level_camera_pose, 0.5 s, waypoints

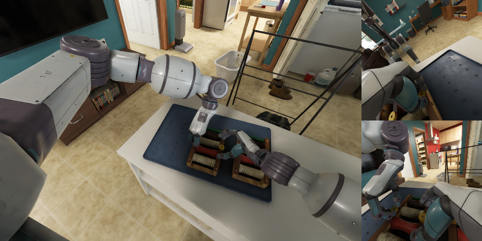R 189 614 374, -64 74 23, 26 -8 96, 81, tips 25 8 154, 33 110 155, 10 110 154. L 76 613 418, 3 100 4, 41 -5 91, 13, tips 22 -41 153, 34 -75 154, 8 -75 154. Camera 1472, 0 76 65, 100 0 0
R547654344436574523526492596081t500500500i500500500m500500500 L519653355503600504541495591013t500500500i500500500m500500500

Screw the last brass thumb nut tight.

R547655343437574523526491596082t496499500i500499500m499499500 L519653354504600502594495532000t501480493i498511496m500509496
